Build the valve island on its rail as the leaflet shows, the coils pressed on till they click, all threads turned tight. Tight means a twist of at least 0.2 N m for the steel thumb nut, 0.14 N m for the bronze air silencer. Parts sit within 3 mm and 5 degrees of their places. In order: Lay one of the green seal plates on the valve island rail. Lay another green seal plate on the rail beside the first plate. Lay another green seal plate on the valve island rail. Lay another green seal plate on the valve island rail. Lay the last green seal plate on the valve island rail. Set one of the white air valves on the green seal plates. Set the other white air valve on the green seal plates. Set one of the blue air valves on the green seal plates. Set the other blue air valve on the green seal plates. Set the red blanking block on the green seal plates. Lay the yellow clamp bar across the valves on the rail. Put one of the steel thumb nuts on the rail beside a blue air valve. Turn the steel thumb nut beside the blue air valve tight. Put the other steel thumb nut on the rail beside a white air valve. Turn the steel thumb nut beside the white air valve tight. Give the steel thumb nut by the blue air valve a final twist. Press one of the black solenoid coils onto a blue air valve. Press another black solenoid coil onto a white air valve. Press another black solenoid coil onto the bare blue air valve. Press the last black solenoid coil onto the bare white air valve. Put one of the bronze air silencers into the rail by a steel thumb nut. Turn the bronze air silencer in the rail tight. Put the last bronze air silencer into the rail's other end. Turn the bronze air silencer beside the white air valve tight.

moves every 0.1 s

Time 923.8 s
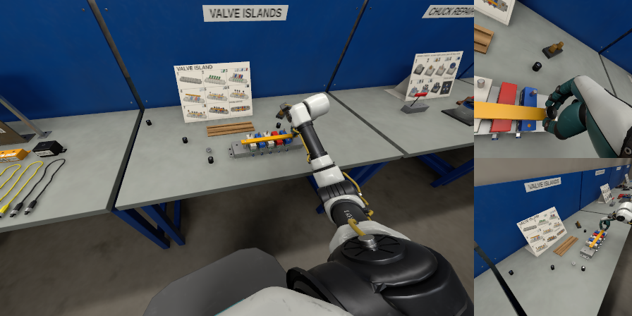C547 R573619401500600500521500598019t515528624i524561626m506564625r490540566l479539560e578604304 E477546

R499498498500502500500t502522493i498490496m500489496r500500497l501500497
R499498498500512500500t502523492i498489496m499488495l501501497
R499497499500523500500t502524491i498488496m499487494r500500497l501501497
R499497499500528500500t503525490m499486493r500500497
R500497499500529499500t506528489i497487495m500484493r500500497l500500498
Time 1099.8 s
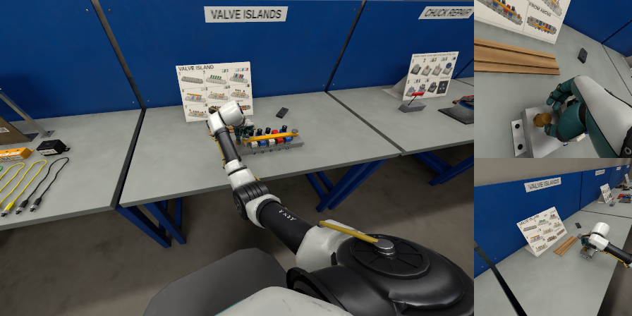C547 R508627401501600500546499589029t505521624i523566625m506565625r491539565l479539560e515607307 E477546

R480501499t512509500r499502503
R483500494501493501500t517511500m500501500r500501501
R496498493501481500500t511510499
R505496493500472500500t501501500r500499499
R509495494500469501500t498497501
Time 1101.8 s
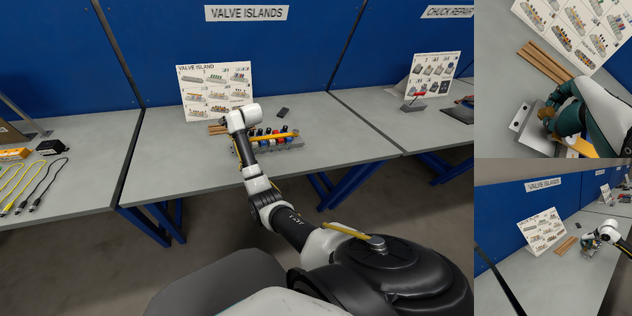C547 R507626396500600500478500597017t515529625i524562626m507560626r490540566l479539560e527614303 E477546

Rm500497500
Rt502515496i499492498m499495497r500500499l500500499
Rt503524492i498488496m499491495r500500497l500500497
R499498499500501500500t502524492i498488496m499491495l501500497
R499498499500511500500t503526490i498486495m500490495r500500497
R499498499500523500500r500500497l501501497
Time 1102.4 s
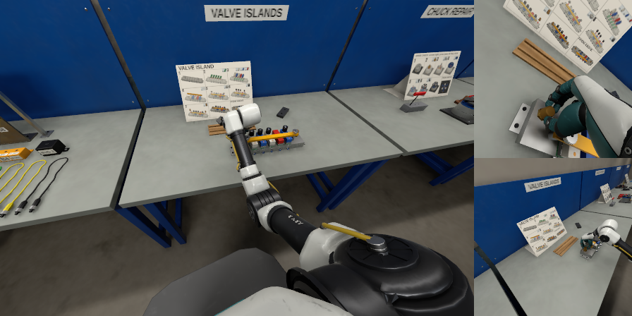C547 R507626396500600500489500599012t513532624i524560625m506558625r490540563l479539557e525614303 E477546

R499498499500528500500t504527490
R499498499500528500500m499489495r500500497l500500498
R500498499500529500500t508530487i497486494m499486493r500500497l500500498
R500498499500529500500t511533485i496485493m499484492l500500498
R500498499500529499500t513534484i496484493m499483491r500501498l500501498
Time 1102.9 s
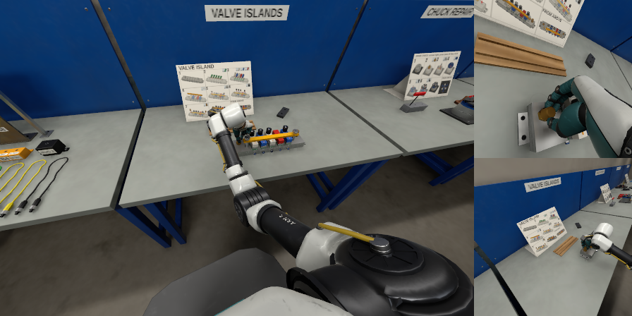C547 R507627396500600500540500592010t507533623i524558625m507559625r490540559l479540553e516611302 E477546

R500498499500529499500t515534484r500501498
R500498499500529500500t516534484l500501499
R500497499500528500500
R500497499500528500500t519534484i497486494m496482490r500501499l500501499
R499498497500528500500t522535483r500501498
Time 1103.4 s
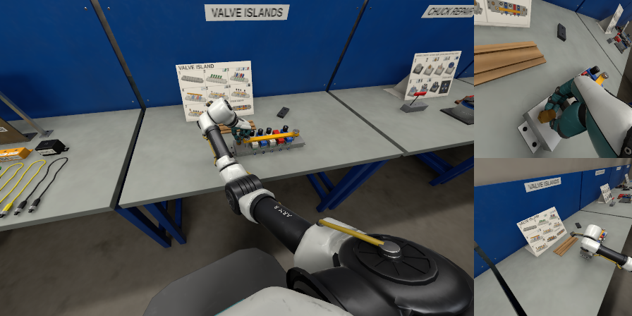C547 R507626397501600499580500561007t501532623i523553623m507556624r489542559l478541551e510602306 E477546

R499498495501519500500t525537483i498491496m497485492
R499498494502509501500t528538482m499488493r501501497
hold
Rt528538482i498492496m502491495
Rt519530489i498493497m501493496r501500499
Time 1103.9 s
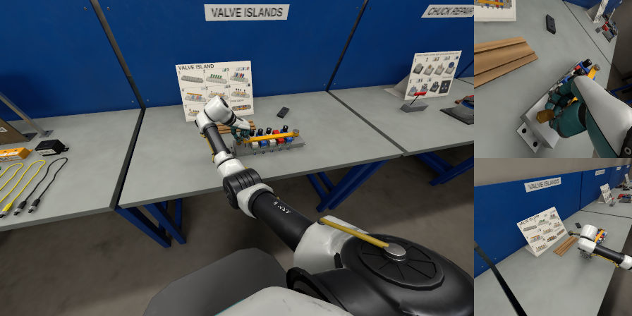C547 R507626396503600497585499553006t504533623i523554624m505553622r488544558l478542551e508598309 E477546

Rt506510498i499496498m500498499
Rt495497499i499496498m499503501r499500501
Rt495494499i499498498m499505501
Rt497492500i499500499m499507501
Rt505490501i500508500m500513502r501498504l501498502
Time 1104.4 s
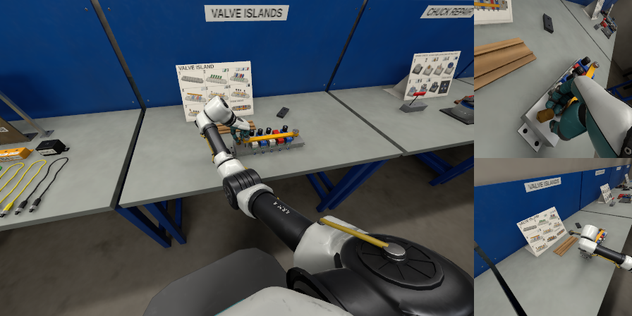C547 R507626397501600500587499550015t502528622i523559624m504558623r488544558l478542551e508598309 E477546

Rt509495502i500511501m501510502r501499504l501498505
Rt510498501r501496507l500499504
R499501499500496501500t507501501i500503501m501503501r501498506l500499502
R500501499500480501500t505501501m501502501r501498507l500500502
R500501498499462501500m501501500r501500505
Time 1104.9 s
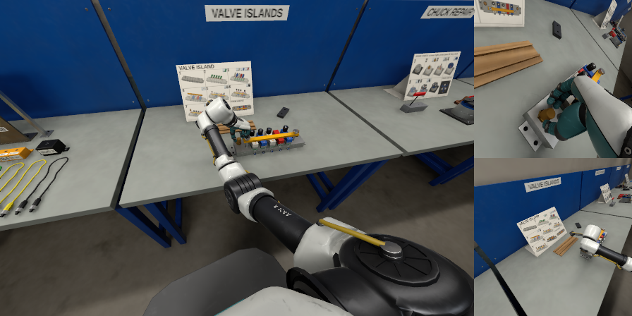C547 R507626397501600500576499565028t514525625i523568625m506568625r491539567l478539556e509601308 E477546

R500501498499453501500r500501504
R499499498500450501500r500501503l501500503
R499498498501450501500r500500501
R499497498501455500500r500500498
R499497499501471500500r499500496
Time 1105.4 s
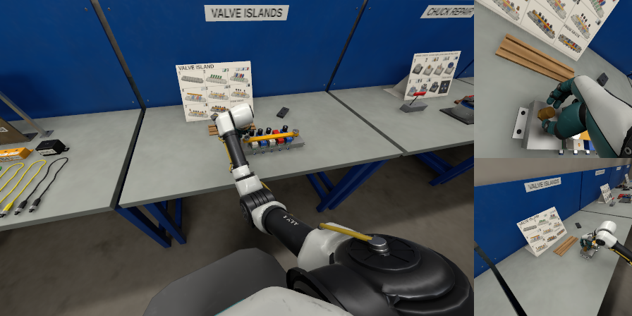C547 R507626396501600500503500600027t515525625i523568625m506568625r491540569l479539559e520613302 E477546

R499497499500489500500
R499498499500497500500
hold
Rt500507499i500496500m500496500
R500498498
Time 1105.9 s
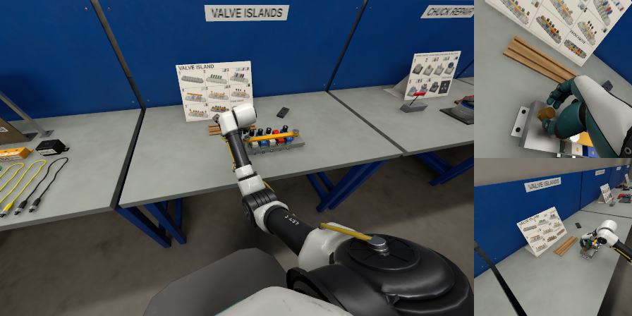C547 R506626396500600500498500600022t515528624i523566625m506566625r490540567l479539559e522613302 E477546

Rt500506500i500496500m500496500
Rt500499500i500496500m500496500
Ri500496500m500496500
Ri500495500m500495500
Ri501500500m500495500
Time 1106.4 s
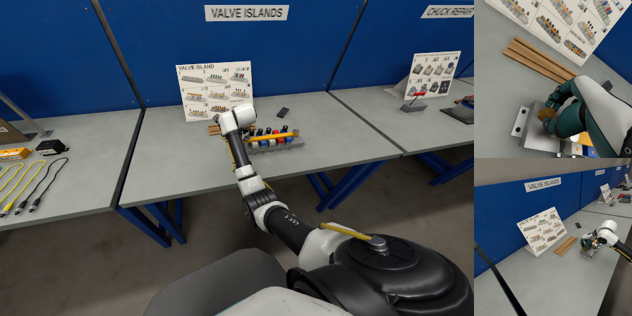C547 R506626396500600500498500600017t515528624i524561626m506559626r490540567l479539559e522613302 E477546

Rt500501500i500499500m501500500
Rt502515496i499493498m500495497r500501498l500500499
Rt503526491i498487495m499490494r500500497l500500497
R499498499500502500500t502523492i498489496
R499498499500512500500t503525491i497487495m499489495r500500497l501500497
R499498499500523500500t503525490m500489495r500500497
